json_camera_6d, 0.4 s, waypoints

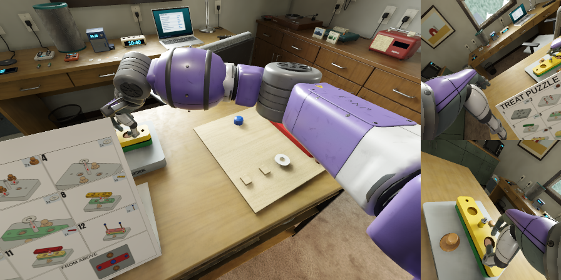R -245 -20 515, 0 70 72, -86 -37 36, 14, tips 17 26 108, 18 66 108, 6 45 64, -10 42 57. L -512 34 97, 0 70 71, 46 63 -62, 96, tips 15 12 123, 21 -106 124, 4 -106 125, -13 -107 122. Base. Head -27 45. Camera 440, 0 -70 -71
{"right": {"position": [-0.245, -0.020, 0.515], "rotation": [-0.516, 0.613, -0.599, -0.857, -0.372, 0.357], "gripper": 0.014, "thumb": [0.017, 0.026, 0.108], "index": [0.018, 0.066, 0.108], "middle": [0.006, 0.045, 0.064], "ring": [-0.010, 0.042, 0.057]}, "left": {"position": [-0.512, 0.034, 0.097], "rotation": [0.888, -0.328, 0.322, 0.460, 0.632, -0.624], "gripper": 0.096, "thumb": [0.015, 0.012, 0.123], "index": [0.021, -0.106, 0.124], "middle": [0.004, -0.106, 0.125], "ring": [-0.013, -0.107, 0.122]}, "base": [0.000, 0.000, 0.000], "head": [-0.477, 0.793]}

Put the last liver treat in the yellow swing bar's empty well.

{"right": {"position": [-0.214, -0.051, 0.480], "rotation": [-0.516, 0.612, -0.599, -0.857, -0.372, 0.358], "gripper": 0.021, "thumb": [0.016, 0.022, 0.107], "index": [0.016, 0.072, 0.107], "middle": [0.006, 0.044, 0.074], "ring": [-0.010, 0.040, 0.065]}, "left": {"position": [-0.512, 0.034, 0.097], "rotation": [0.888, -0.328, 0.322, 0.460, 0.632, -0.624], "gripper": 0.096, "thumb": [0.015, 0.012, 0.123], "index": [0.021, -0.106, 0.124], "middle": [0.004, -0.106, 0.125], "ring": [-0.013, -0.107, 0.122]}, "base": [0.000, 0.000, 0.000], "head": [-0.478, 0.793]}
